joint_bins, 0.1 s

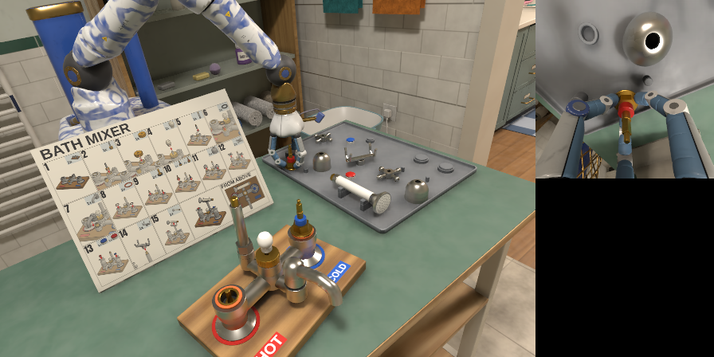R joints -35 51 20 97 -27 37 128, 375 375 30, 1 -1 -100, 53 -85 1, 26, tips 0 -19 147, 21 12 147, -18 11 147. Torso joints 595. Base. Camera 1072 -105 498, -74 42 -52, 56 82 -13

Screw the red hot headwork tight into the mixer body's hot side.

129 124 129 129 129 130 127 16 128 132 126 123 126 126 133 125 126 128 128 128 128
